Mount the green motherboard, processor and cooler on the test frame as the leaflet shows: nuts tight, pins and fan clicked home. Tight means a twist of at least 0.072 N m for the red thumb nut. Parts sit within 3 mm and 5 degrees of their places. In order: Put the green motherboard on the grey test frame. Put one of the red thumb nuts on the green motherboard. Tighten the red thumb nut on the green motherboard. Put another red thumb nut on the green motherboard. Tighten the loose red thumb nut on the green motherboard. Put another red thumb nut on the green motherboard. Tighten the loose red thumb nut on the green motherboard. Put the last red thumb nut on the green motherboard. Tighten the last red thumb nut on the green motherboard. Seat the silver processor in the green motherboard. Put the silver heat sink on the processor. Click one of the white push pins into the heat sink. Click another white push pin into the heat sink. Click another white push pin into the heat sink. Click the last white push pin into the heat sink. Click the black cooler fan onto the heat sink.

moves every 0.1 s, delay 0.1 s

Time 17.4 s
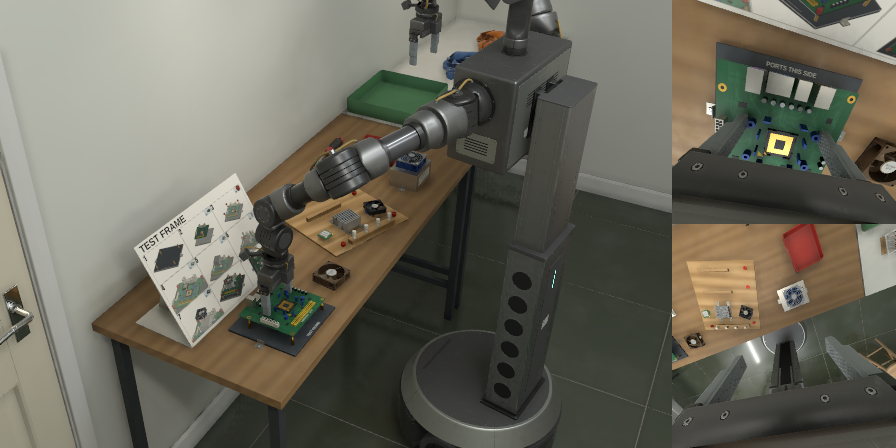C534 R567724815500600500561500579110e625630839 L460832657501600500548500588097e502720639

hold
L501499500
hold
hold
hold
hold
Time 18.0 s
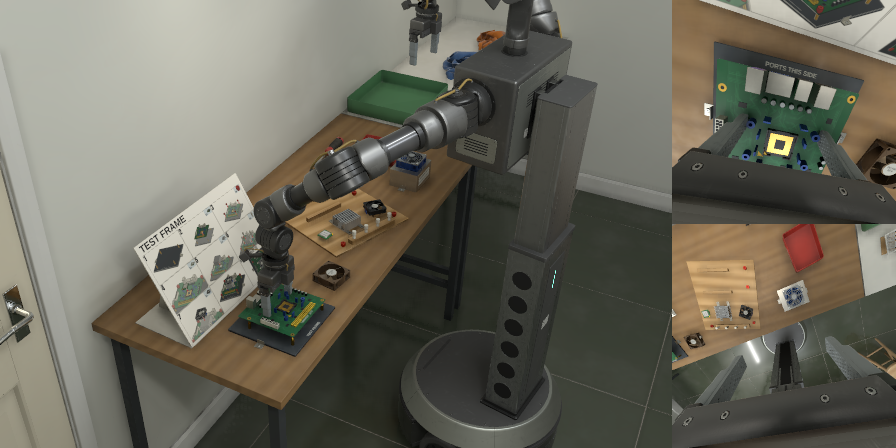C534 R567724815500600500561500579110e625630839 L460832657500600500548500588097e501720639

L500498501
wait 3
L501500500
L501501499
L501503499500500501500
L500504499
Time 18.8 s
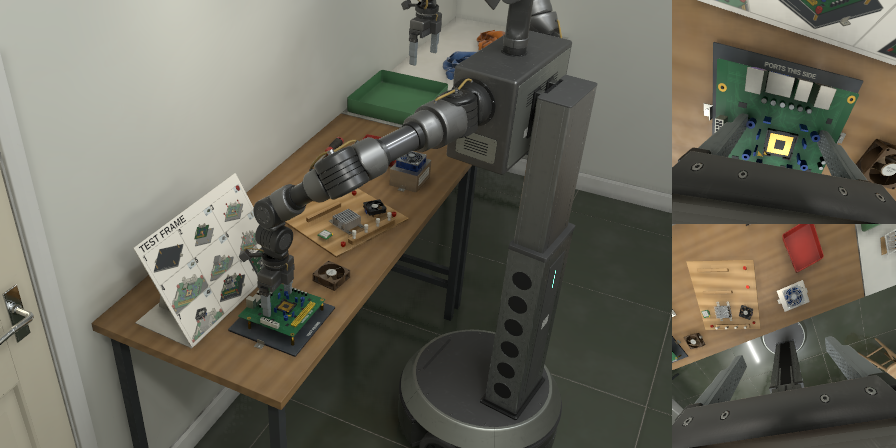C534 R567724815500600500561500579110e625630839 L460832657500600500548500588097e501720639

L500505500
L500505500
L500505501
L501503500
L501501500
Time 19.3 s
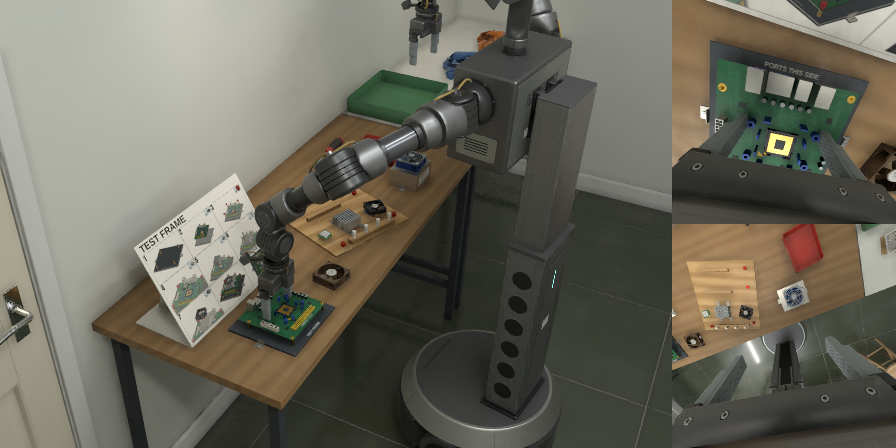C534 R567724815500600500561500579110e625630839 L460835657500600500548500588097e501721640

hold
hold
L500500500500500500510
L500500500500500500506
hold
hold
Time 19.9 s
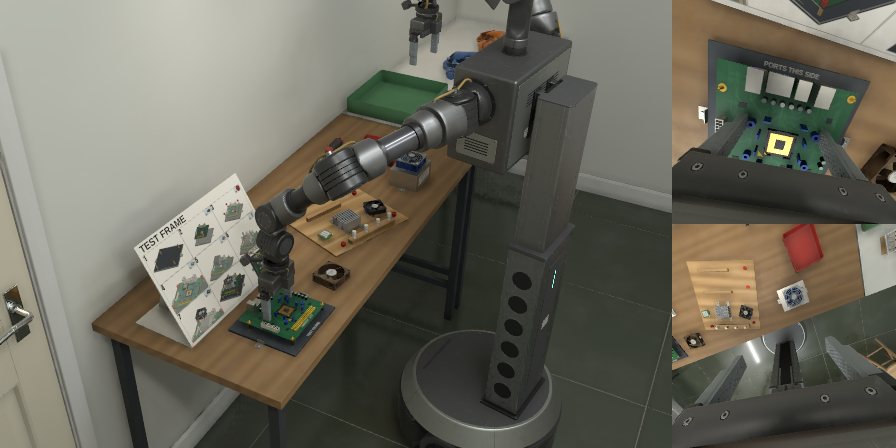C534 R567724815500600500561500579110e625630839 L460836657500600500548500588103e501722640

L500496500
L500487500
L503477505500498500500
L508470514500495500500
L515473526499489500460
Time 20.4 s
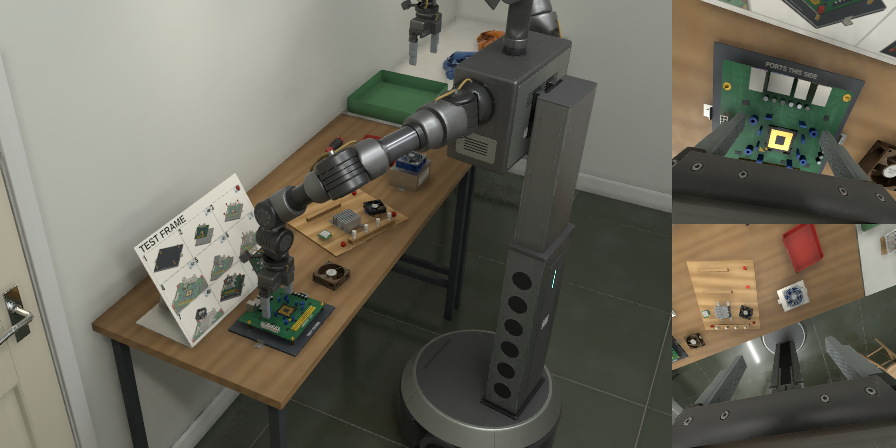C534 R567724815500600500561500579110e625630839 L460831658500600500547500588103e502720638

L523483542500483500460
L529493553500479499460
L533499559500477499460
L534500562500476499460
L535500562500475500465e478504528
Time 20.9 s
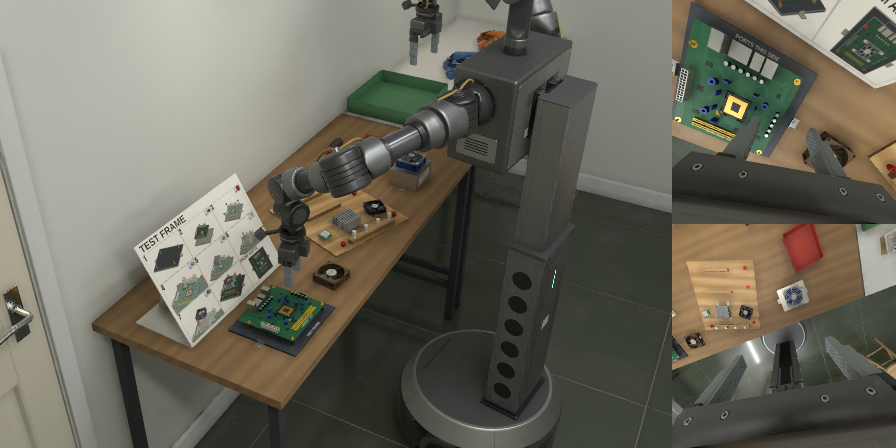C534 R567724815500600500561500579110e625630839 L471824677500600500522500598063e502718638

L534500562500475500500e474502535
L534500561500475500500
L534500561500475499500
L535500561500475499500
L534500561501476500500
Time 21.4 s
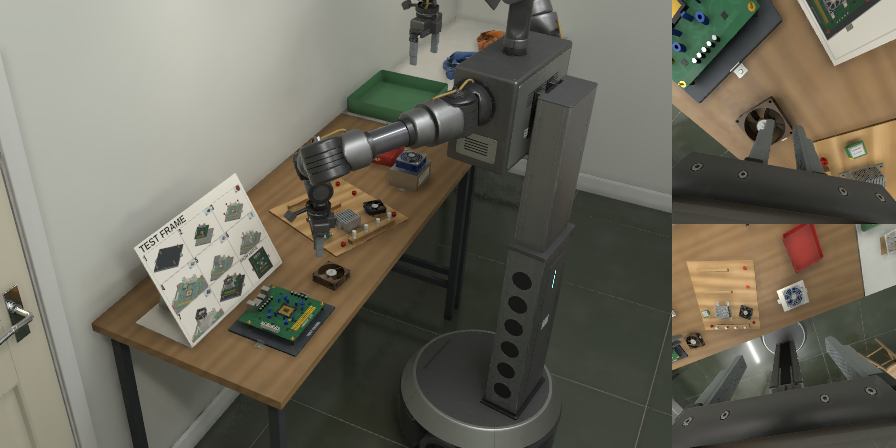C534 R567724815500600500561500579110e625630839 L489824706500600499481501598028e490721656

L533500559500476500500e478509564
L529505551500479500500
L522515540500484499500
L514524525500489499500
L507525511
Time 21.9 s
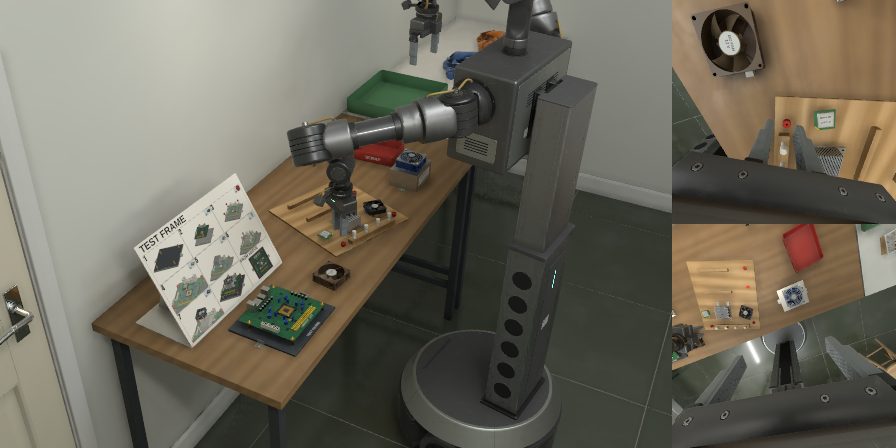C534 R567724815500600500561500579110e625630839 L504828733500600499447501584028e482729687

L502519502
hold
hold
hold
hold
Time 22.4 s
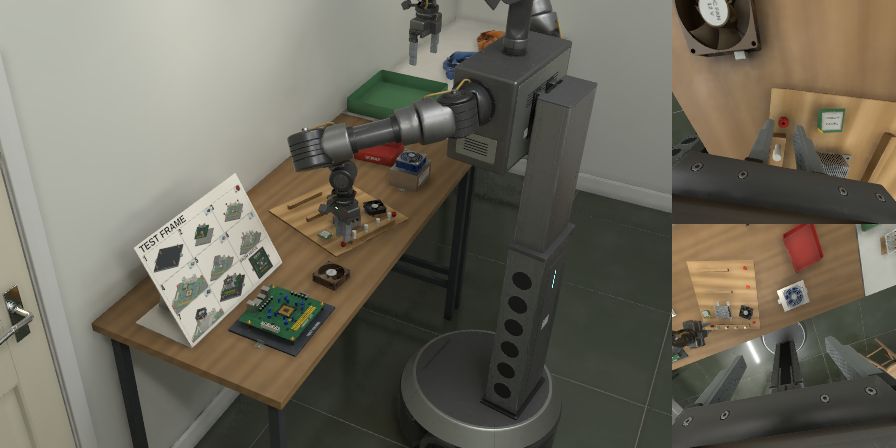C534 R567724815500600500561500579110e625630839 L505834735501600499444501583028e482733688

L500507500501500501500
L501514499
L501517498
L500515500
L500509500
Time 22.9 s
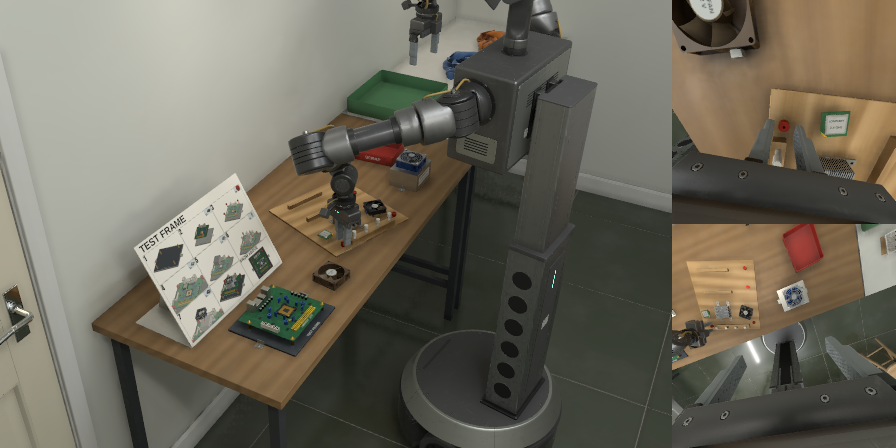C534 R567724815500600500561500579110e625630839 L506838734500600500444500583028e483736688

hold
hold
L500500500500500500480
hold
hold
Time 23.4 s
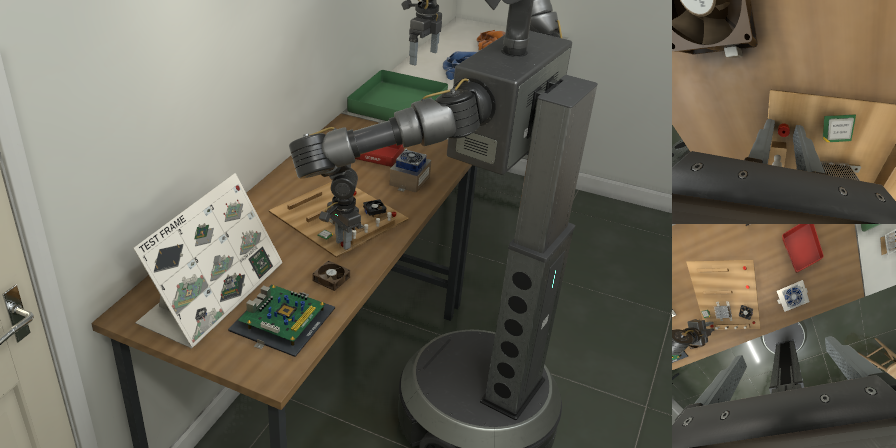C534 R567724815500600500561500579110e625630839 L505840735500600500444500583016e484737688

hold
hold
hold
L501489499
L500477497500498500500
L498467487500491500500e497475483
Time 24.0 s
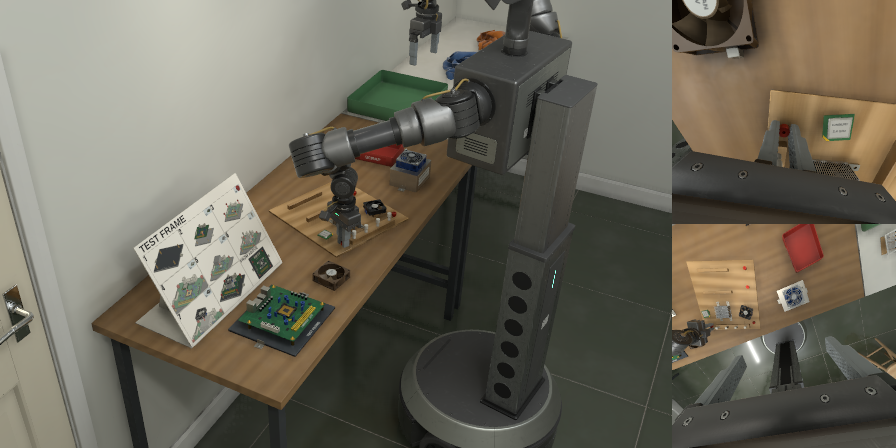C534 R567724815500600500561500579110e625630839 L506836734500600500443500582014e483735687

L495467473500481500500
L491477454500467500500
L488490438500455499500
L486498428500449499500
L486500425500447500500
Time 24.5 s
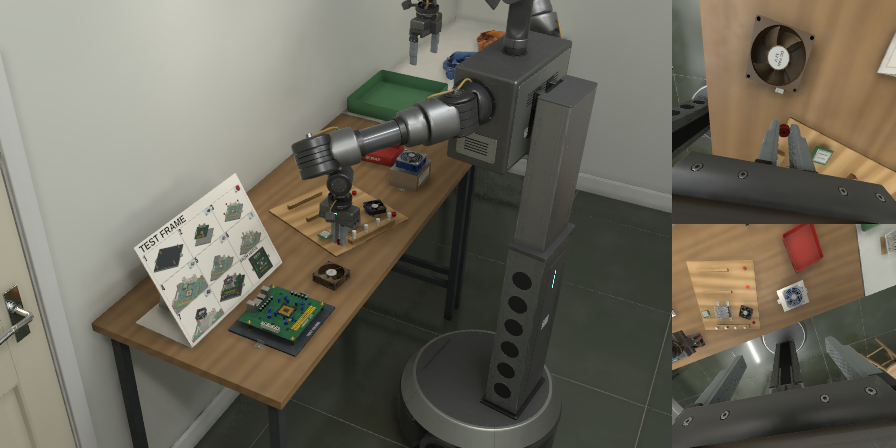C534 R567724815500600500561500579110e625630839 L501827716500600500412500547014e486727669

L487500426500447500500
L487500428499447500500
L486500428499447500500
L486500428499448500500
L487500435500453501500
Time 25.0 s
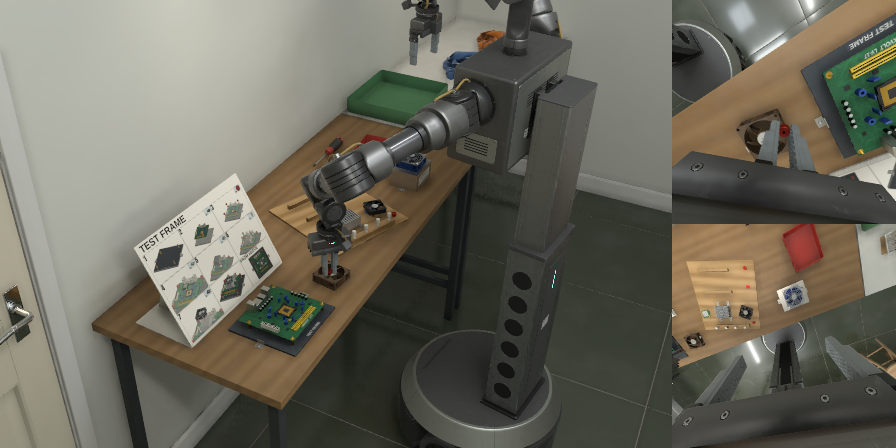C534 R567724815500600500561500579110e625630839 L494827680500600500408500461014e504721636

L490501446500462501500
L493507466500475500500
L497512483500487500500
L499512495
L499508499
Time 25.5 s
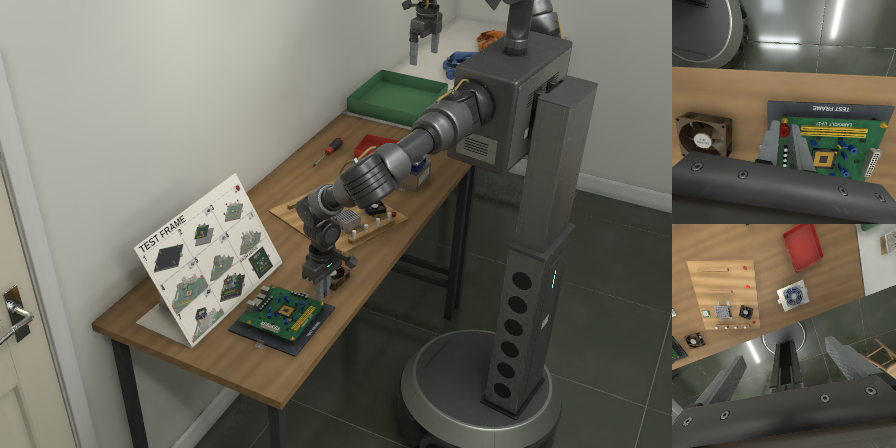C534 R567724815500600500561500579110e625630839 L490830661500600500437500422014e515717625

L499504501500500500500
hold
L501500500
hold
hold
